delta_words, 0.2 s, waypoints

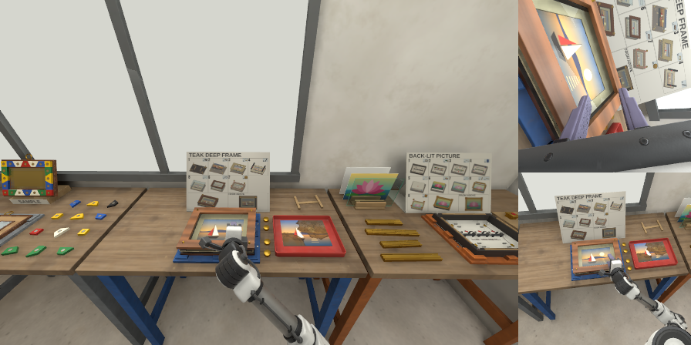R -96 522 463, -14 42 90, 10 -90 43, 40. Base. Camera 628, 0 51 86, 100 0 0

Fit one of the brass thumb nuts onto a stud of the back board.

R right 39 down 3 away 3 tipnear 18 cw 3 tipleft 2 B500500500
